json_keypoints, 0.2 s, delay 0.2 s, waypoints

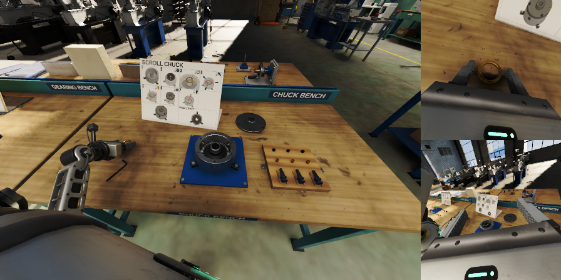R 259 -302 553, 68 73 -7, 73 -69 1, 110. L 393 531 18, 79 17 -59, 21 -98 0, 69. Base. Head 19 47. Camera 115 26 493, 65 22 -73, 32 -95 0
{"right": {"points": [176.9, -389.4, 561.5, 211.8, -257.7, 552.5, 306.4, -346.9, 553.8]}, "left": {"points": [298.2, 510.7, 88.5, 402.1, 486.9, 17.5, 383.6, 574.4, 17.5]}, "base": [0.0, 0.0, 0.000], "head": [0.327, 0.820]}

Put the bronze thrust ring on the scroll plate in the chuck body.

{"right": {"points": [176.9, -389.3, 561.5, 211.7, -257.6, 552.4, 306.3, -346.8, 553.8]}, "left": {"points": [298.0, 511.9, 86.6, 397.8, 506.4, 15.7, 388.0, 554.9, 15.4]}, "base": [0.1, 0.0, 0.001], "head": [0.326, 0.818]}
